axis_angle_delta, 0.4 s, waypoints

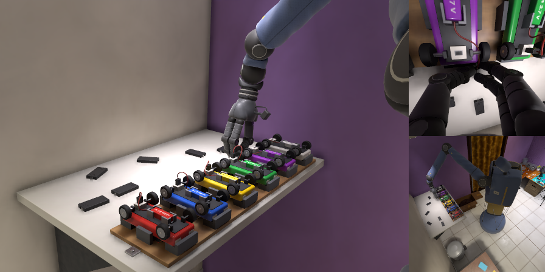R 215 -928 837, 16 18 -97, 68 69 24, 0, tips 0 -13 176, 15 12 179, -15 4 175. Base. Camera 356 109 1231, -4 -95 -31, -100 3 3

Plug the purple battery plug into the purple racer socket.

position: 0.1 -0.2 0.0; rotation: -0.36 0.70 -0.61 5.2; thumb: 0.0 0.5 -0.2; index: 0.0 -1.1 -0.4; middle: 0.0 0.0 0.0
base: 0.0 0.0 0.0
